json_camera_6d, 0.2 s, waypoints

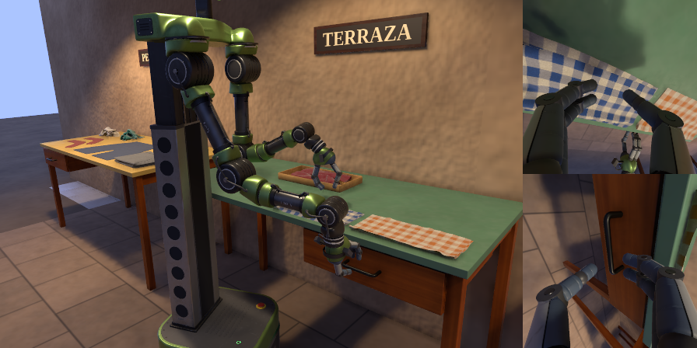R 287 284 1226, 53 53 66, 47 -83 29, 36, tips 0 -27 145, 12 26 147, -12 26 146. L 268 45 1555, 16 98 14, 90 -9 -43, 36, tips 0 27 146, 12 -26 146, -12 -26 146. Base. Camera 1355, -4 -96 -26
{"right": {"position": [0.287, 0.284, 1.226], "rotation": [-0.706, -0.158, 0.691, 0.470, -0.834, 0.290], "gripper": 0.036, "thumb": [0.000, -0.027, 0.145], "index": [0.012, 0.026, 0.147], "middle": [-0.012, 0.026, 0.146]}, "left": {"position": [0.268, 0.045, 1.555], "rotation": [0.408, -0.191, 0.893, 0.899, -0.087, -0.429], "gripper": 0.036, "thumb": [0.000, 0.027, 0.146], "index": [0.012, -0.026, 0.146], "middle": [-0.012, -0.026, 0.146]}, "base": [0.000, 0.000, 0.000]}

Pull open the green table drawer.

{"right": {"position": [0.299, 0.299, 1.257], "rotation": [-0.712, -0.153, 0.685, 0.468, -0.831, 0.301], "gripper": 0.036, "thumb": [0.000, -0.027, 0.146], "index": [0.012, 0.026, 0.147], "middle": [-0.012, 0.027, 0.147]}, "left": {"position": [0.268, 0.046, 1.555], "rotation": [0.400, -0.197, 0.895, 0.903, -0.085, -0.422], "gripper": 0.036, "thumb": [0.000, 0.028, 0.146], "index": [0.012, -0.027, 0.147], "middle": [-0.012, -0.026, 0.146]}, "base": [0.000, 0.001, -0.001]}
